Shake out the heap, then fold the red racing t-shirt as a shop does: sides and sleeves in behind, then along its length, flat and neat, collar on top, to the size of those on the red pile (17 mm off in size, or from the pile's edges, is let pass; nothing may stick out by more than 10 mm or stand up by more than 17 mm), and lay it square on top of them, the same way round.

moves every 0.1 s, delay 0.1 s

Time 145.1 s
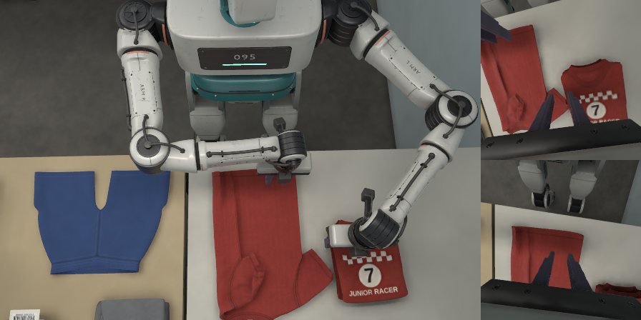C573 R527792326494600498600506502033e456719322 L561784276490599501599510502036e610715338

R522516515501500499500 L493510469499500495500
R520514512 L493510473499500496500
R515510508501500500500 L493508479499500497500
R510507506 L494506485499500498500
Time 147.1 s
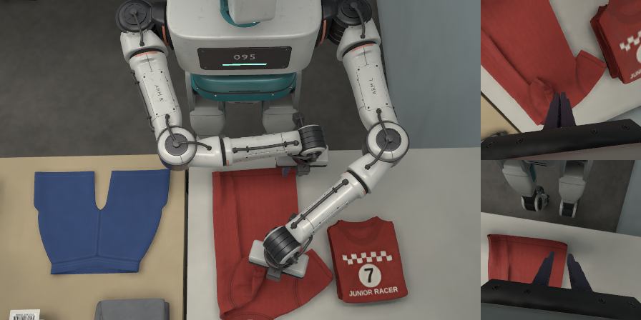C573 R537799332495600500600505502033e466724325 L520791261501598481595493468003e575715323

Le497483500
Le496483500
L494501500500501500495e490488499
L478505499499503499500e480497499
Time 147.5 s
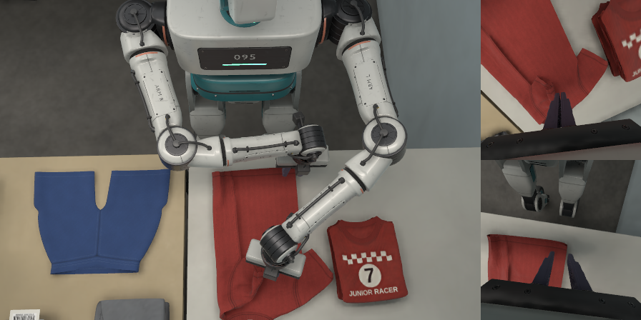C573 R537799332495600500600505502033e466724325 L519791261500598481594493468003e573708323

L465510499498503499500e469506497
L461518500e464515498
L468523499e467517500
L482524498
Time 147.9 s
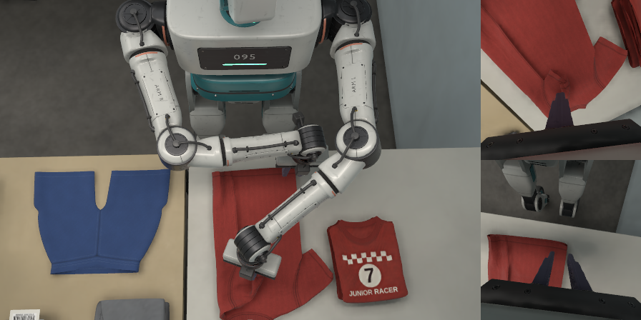C573 R537799332495600500600505502033e466724325 L504798261501598480594492465000e558713322

L494522498
L499520499e495508501
Re499498500 L501514498e497502500
L504506498e502498501
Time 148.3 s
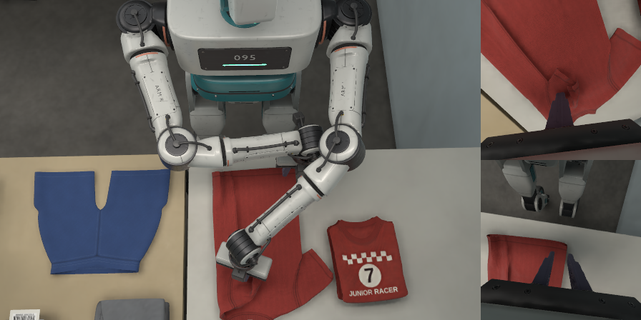C573 R537799332495600500600505502033e466724325 L502807260501598480593492465000e554718323

L509501497e506498500
L513500495
L516500494
L519501493
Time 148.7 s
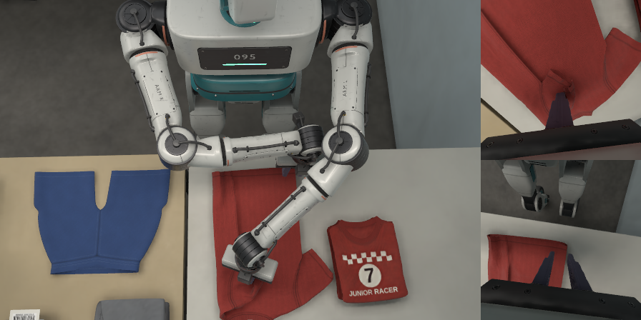C573 R537799332495600500600505502033e466724325 L508807258501598479594492466000e557717322

L520500491
L522499490
L522499491
L522499493
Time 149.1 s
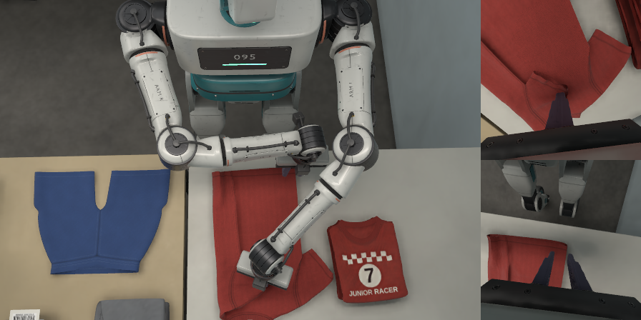C573 R537799332495600500600505502033e466724325 L517807254501598480594492465000e563718322

L520496496500500500510
L518491499499500500508
Re500500500 L517487502499500500512e518485501
L517484504
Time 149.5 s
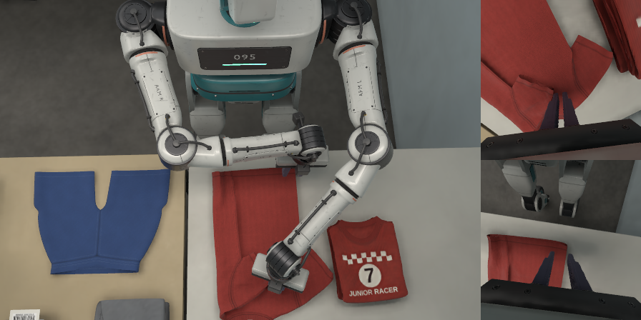C573 R537799332495600500600505502033e466724325 L526803253500598479593492465008e571714323

L517483504501500500509
L517485505502498501500
L518488505503495501505
L520490506505492501500
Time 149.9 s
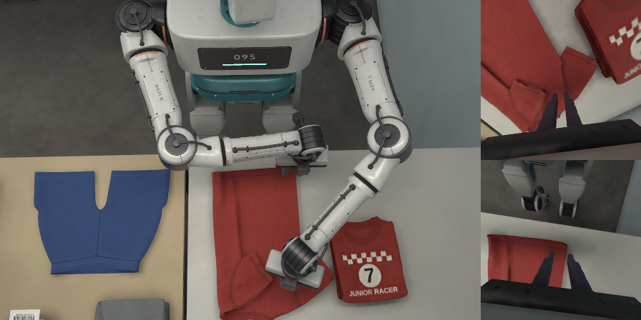C573 R537799332495600500600505502033e466724325 L534797255500598481595494469021e579709324

L520492506506490502505
L520492506506489502500
L520493507507489502504
L521494508507489502500
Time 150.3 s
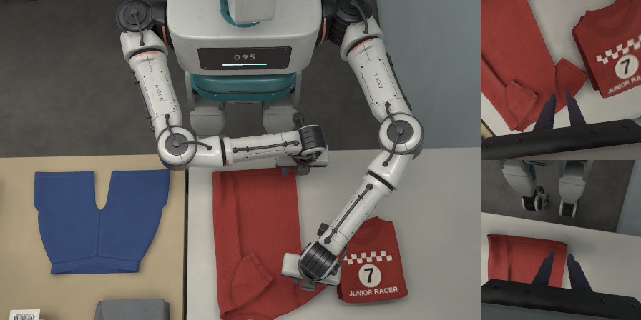C573 R537799332495600500600505502033e466724325 L543793258499600490599499484030e584709325

L521495508506490502503e511497504
L519496507505491502500e510496504
L516497507504492502500
L512499505503494501500
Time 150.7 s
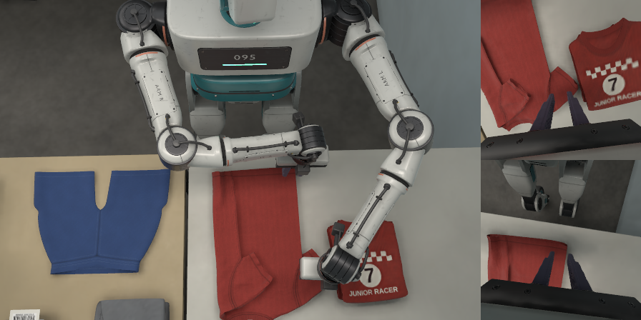C573 R537799332495600500600505502033e466724325 L551791261497600498600503499033e589708327

L507500503503496500500
L504500502
L501500500500500500500
hold
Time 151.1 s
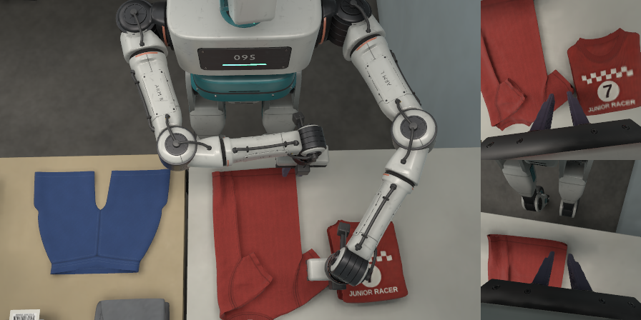C573 R537799332495600500600505502033e466724325 L553791262497600500600503502033e590708327

hold
R500502500 L500504500
R500505500 L500507499
R500507500 L501511498500500499500
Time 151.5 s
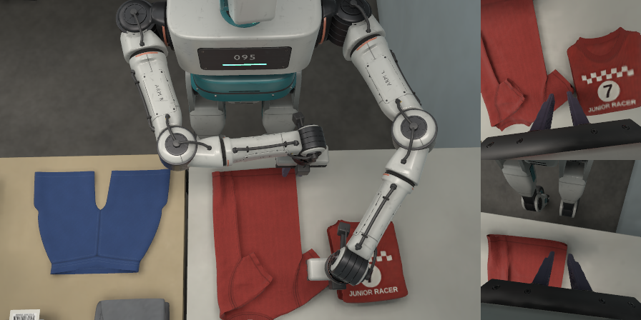C573 R537800332495600500600505502033e466724325 L553793262497600500600503502033e589709327

R500509500 L501515497
R500511501 L501518497500500498500
R501513501 L500520498
R500514500 L500520499500500499500
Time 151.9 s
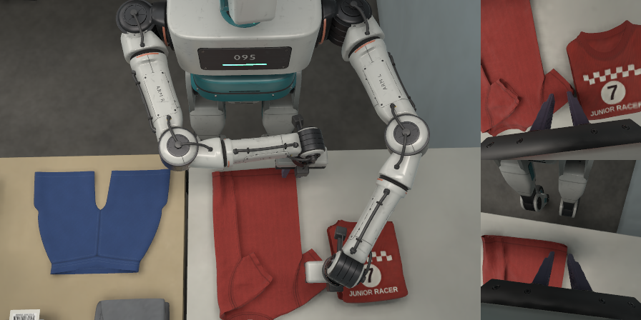C573 R537804332495600500600505502033e467727326 L553800261499600500600501502033e587713326

R500513500 L500521500500500499500
R500512501 L500519499
R500510501 L500516500e496506499
R500507500 L501512500
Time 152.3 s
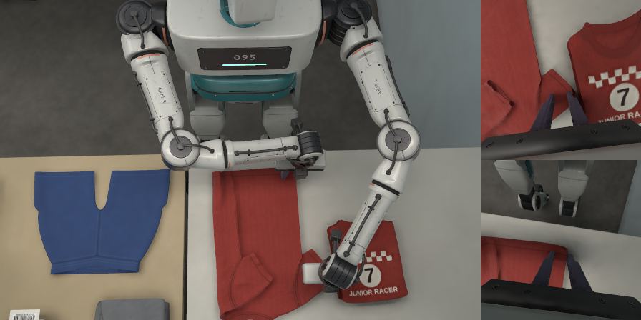C573 R537810332495600500600505502033e467730326 L554809261500600500600500502033e584718325

R500505500 L500508500
hold
R500502500500500500494 L499502500500500500492
R499502500 L499502500
R498502500500500500488 L498502500500500500490
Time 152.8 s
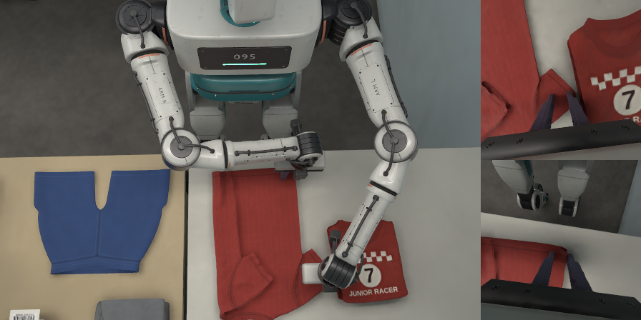C573 R537811332495600500600505502033e467730326 L554810261500600500600500502033e584719325

R497502500 L497502500
R497502500500500500491 L497502500500500500490
R496502500 L496502500500500500490
R496502500501500500496 L496502500500500500497
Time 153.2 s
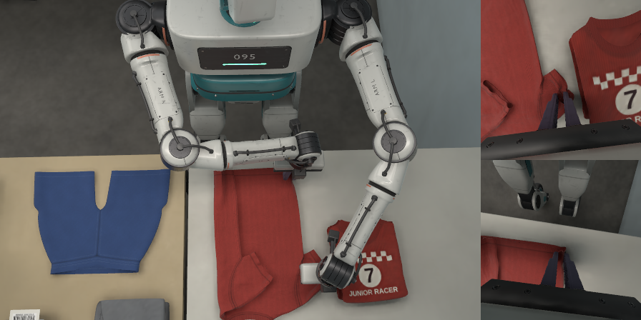C573 R536811332495600499600505502014e466730326 L553810261500600500600500502013e583719325

R495502500 L496502500
R496502500500500500496 L497502500501500500496
R496502500 L497502501
R496502500 L497502501500500500504
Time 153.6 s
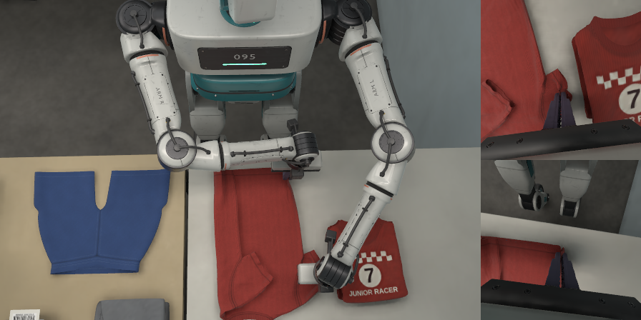C573 R535811332495600500600505502004e464730326 L551810260500600500600500502003e582719325

hold
L499502500
hold
L500502500500500500495
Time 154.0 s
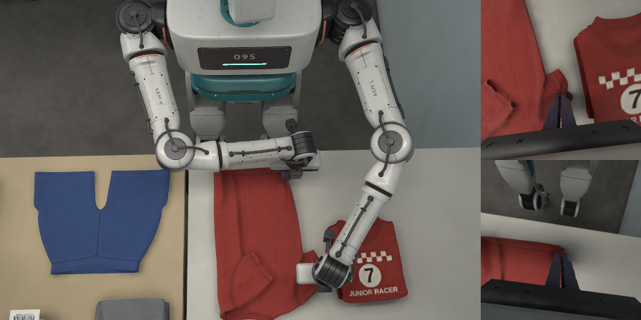C573 R534811333495600500600505503004e464730325 L550810261500600500600500502004e582719325

hold
hold
L500502500
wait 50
R497499499500501499500 L497495500
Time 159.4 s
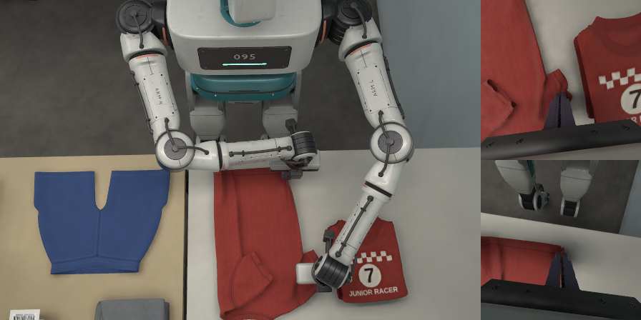C573 R534811332495600500600505502004e464730325 L550810261500600500600500502002e582719325

R496495499500501498500 L494489500499500500500
R496493500500500497500 L492486500498500499500
R496493501500500496495e486495496 L491486500498500498500
R495494500501500495500e485496496 L490487500498500498500
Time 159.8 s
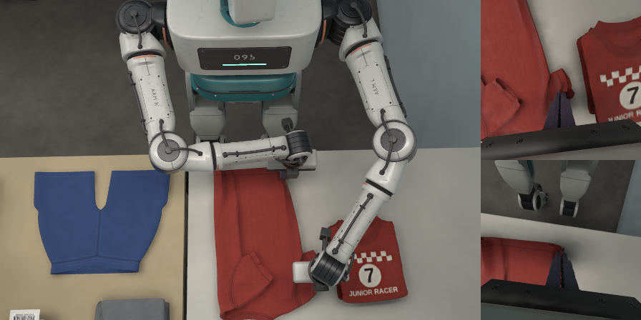C573 R532808333500600500600500502003e459729324 L547805261502600497600498502002e582715324

R494494499501500495500e482496496 L489486500498500498500
R495494500500500495500e483498497 L488486501498500498500
R494494500500500495500 L487485500498501498500
R494494500501500495500 L487486500498500498500
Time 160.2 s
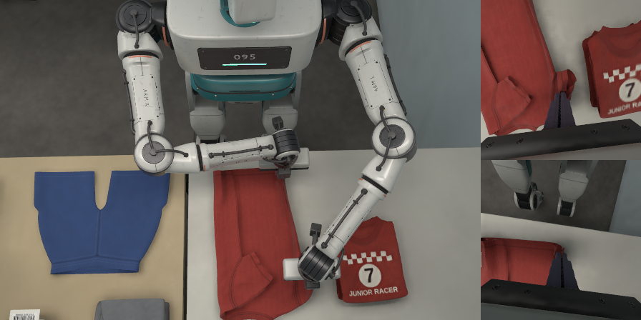C573 R530805332508600500600492502002e451728322 L542799261505600494600495502002e580711324

R494494500501500495500 L486487500497500499500
R493495500500500495500 L485488501497500498500e492488500
R493495500500500494500 L484489500497500498500e487487499
R492496500500500494500 L483491500497500498500e488492499
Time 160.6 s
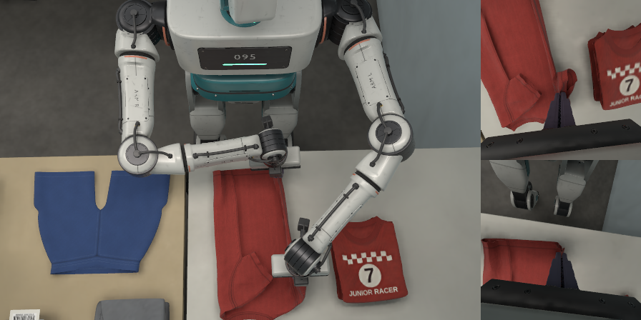C573 R527803332516599500599484502002e442728322 L535793261508599489600492503002e576706324

R492497500500500494500 L484492500497500498500
R493497500500500494500 L484494500497500498500
R493497500501500493500 L483496500497500497500
R492499500501500493500 L483498500497500497500
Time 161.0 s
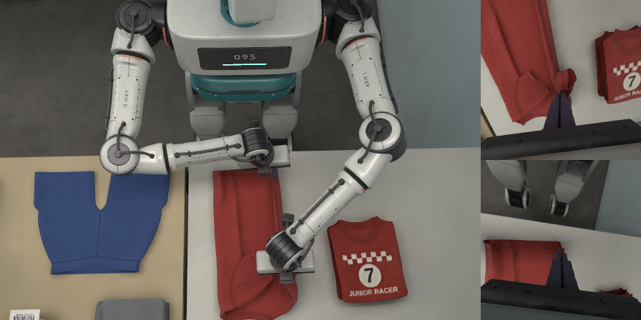C573 R523801332526597501597474502002e432730323 L528790261511598485599489503002e570704323

R492500500500500493500 L484500500496500498500
R493500500500500493500 L484502500496500498500
R493501500500500493500 L484503500496500497500
R493502500500500493500 L484505500496500497500
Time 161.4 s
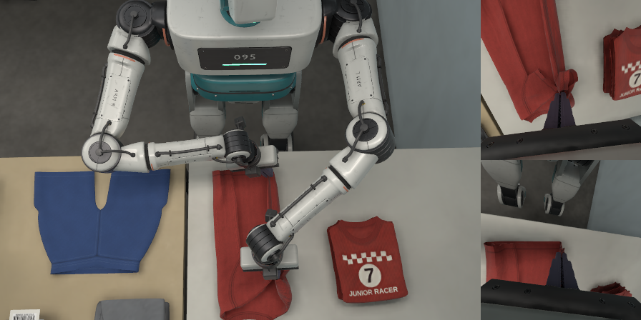C573 R520801332536593500593464502002e421732326 L520791261515597479599485504002e564704323

R492503500501500493500 L484507501497501498500
R493503500500499493500 L485509500497501497500e482503501
R494504500500500493500 L486510500496500497500e480504500
R493504500500500493500 L486511500496500497500e482506501
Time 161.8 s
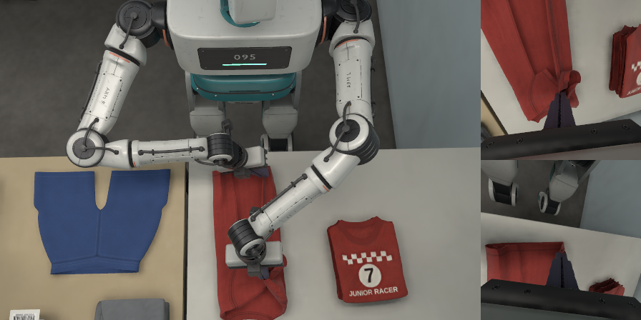C573 R517803332546589501589454502002e411736331 L513795261519595474598481504002e556706323

R494504500500500492500 L487512500496500498500e484507501
R495504500501500492500 L487511500496500498500
R495505500501500492500 L488511500496500497500
R495505500500500492500 L490512500496500497500e488515501
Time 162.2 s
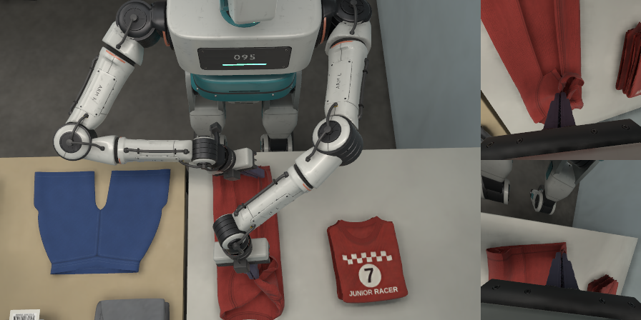C573 R514805332556582502582443502002e402739337 L508800261523592468597478506002e548709324

R495504500500500492500 L491511500495500497500e489514501
R496504500500500492500 L493510500495500497500e489513501
R497503500500500492500e492504509 L494508500496500497500e491511502
L496505501
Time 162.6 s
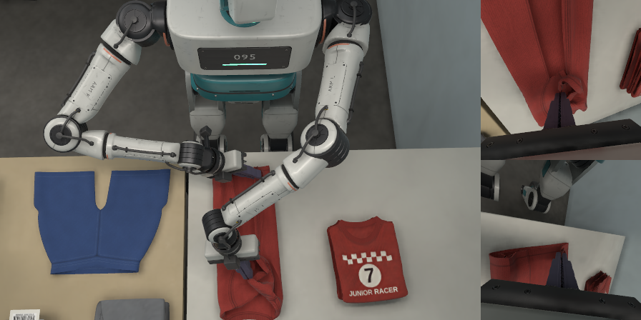C573 R513806332566575502575434502002e395741342 L504804261527588462596474507002e544715325

hold
R500500500
hold
hold
hold
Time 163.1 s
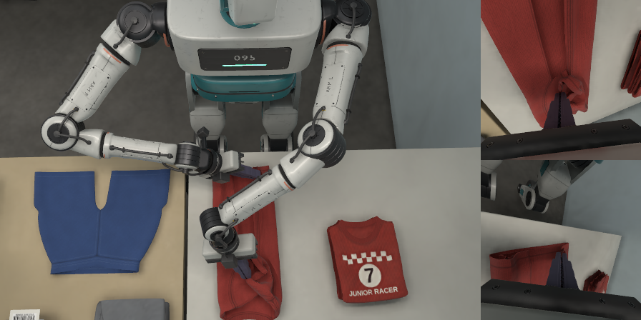C573 R512806332567574502574433502002e395741343 L504805261527588462596473507002e543716325

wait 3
R499500500 L499500500
R498500500500500500513 L497500500500500500518
R498499500e499500502 L496500500e497505501
R499497500e498498502 L495499500e498505501
L494499499500500502500
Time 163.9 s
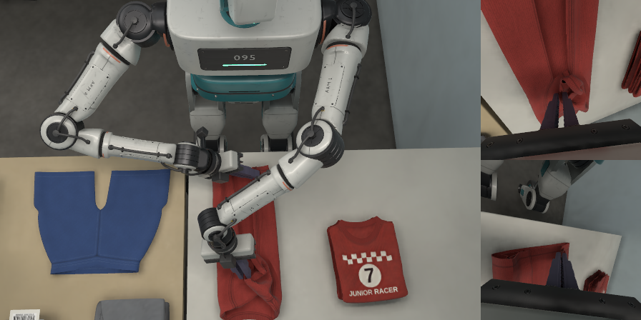C573 R512806332567575502574433502002e394741343 L502804261527588462596473507020e542717325

R499499500 L493500500500501504500
R496499500 L491501500500501506500
R493497500 L488500499500502508500
R488493500 L486499499500502509500
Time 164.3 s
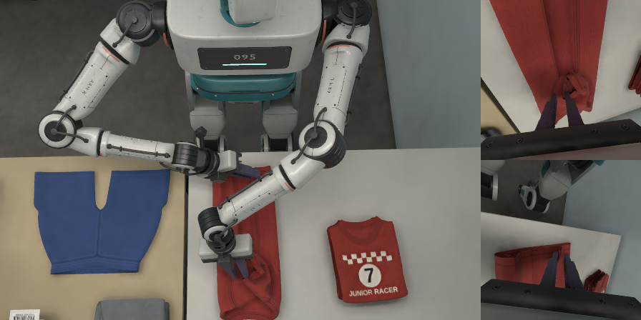C573 R510805332567574502574433502015e393740344 L498805261519591462598482506020e545717324

R485490499 L485496500500502509500
R487491500498498501503 L488490501500501508500
R490493501496496502505 L493485501501501506500
R489491500494494504500 L499487502502501504500
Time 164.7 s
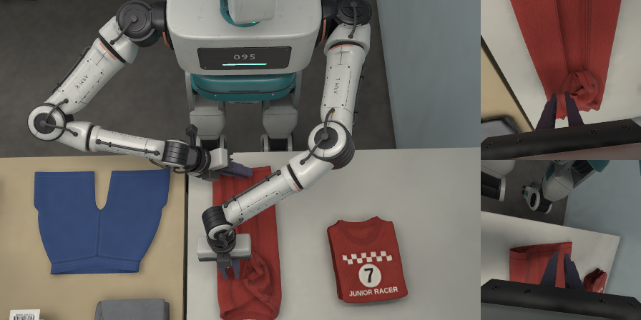C573 R504801332566575501575434506015e388736347 L493800261507592462600494503020e550715323

R486488500493492505509 L504491502502500502497
R483486500491490506500 L508490503502500500500
R481486501490488507504 L511487503503500500494e512487500
R481487501489488508500 L514485504504500501500
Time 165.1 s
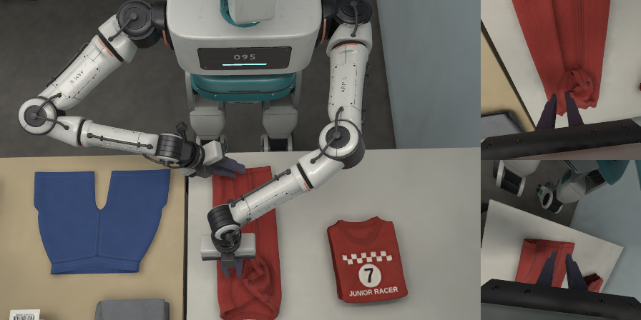C573 R497795332558581500578444526028e385729349 L496795263505594465600495503014e554711323

R482488501489488508500 L517485504504500501497
R483490501489487508500e496483501 L519487503504500500500
R483492501490486507503 L519489503504500500500
R484493501491486506500 L519493502504499501500
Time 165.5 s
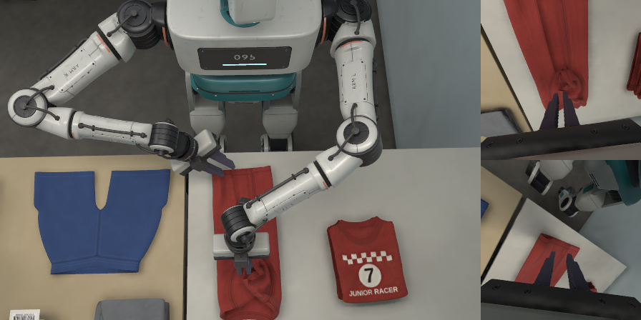C573 R489790333549587496576459550031e383723350 L504789264504596471600496502011e563706323

R484493501492486506500 L520496501503497502497
R485494501492485506500 L521497501503495502500
R485494501492485506503 L522497500502494502500
R486495500492486506500 L522498500502494503500
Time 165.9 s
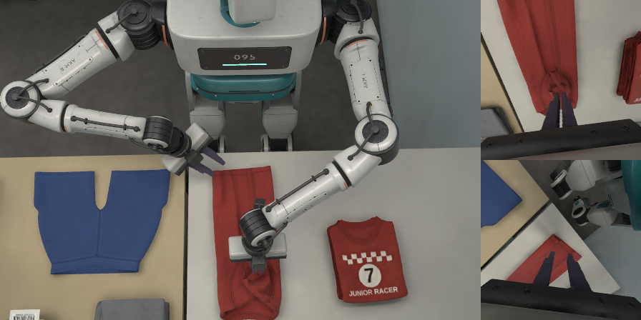C573 R482788333542591495566474571034e380719352 L514788264503597475600499509006e572706323

R487496500491486506500 L522499500502494503494e519497503
R488497501492487506500 L521500501503495502500
R490498501494489505500 L518499500502496502500
R493500501496491503500 L514500501501497502500
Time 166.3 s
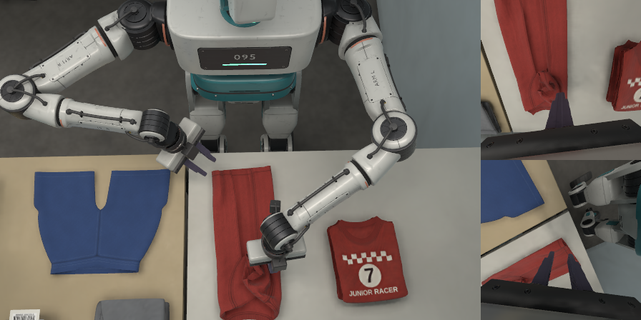C573 R477786334536593491552488585034e379717354 L523787264501598478599503517000e580705325

R495500500497494502500 L510500501501498501500
R497500500498497501500 L505500500
hold
hold
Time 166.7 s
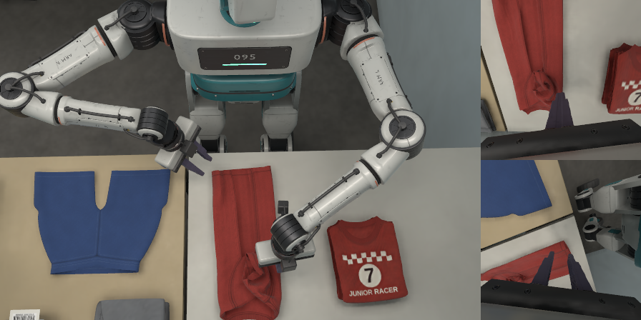C573 R475786334535593491547492588034e378717355 L525787265500598479598504519000e582705325

hold
L500504499499501500500
L499508498498503499500
L499512497498505498500
L498516496497507498500
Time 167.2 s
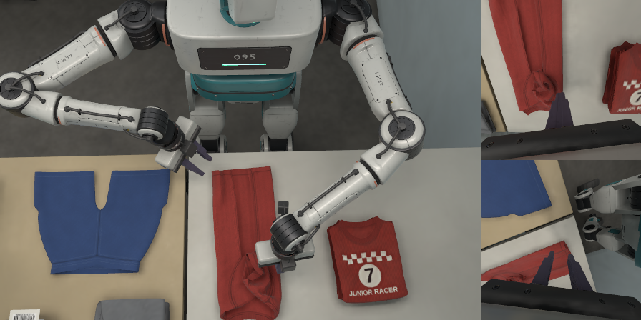C573 R475786334535593491547492588034e379717355 L525790264501597477599503515000e582707325

L498521497495509498500
L498523498495510498500e499506499
L497521498497506498500e496506499
L497519498
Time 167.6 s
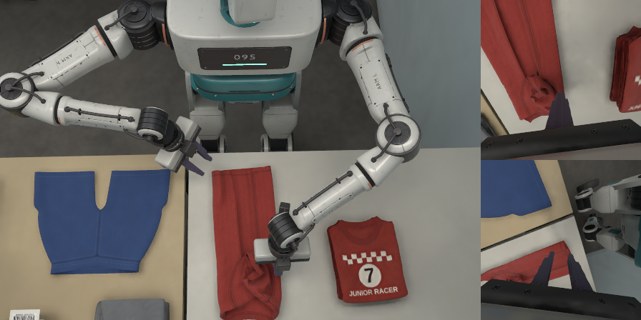C573 R475786334535593491547491588034e379717355 L524799263501596471600500502000e581710324

L498515499
L498509499
L496505500
L493502500
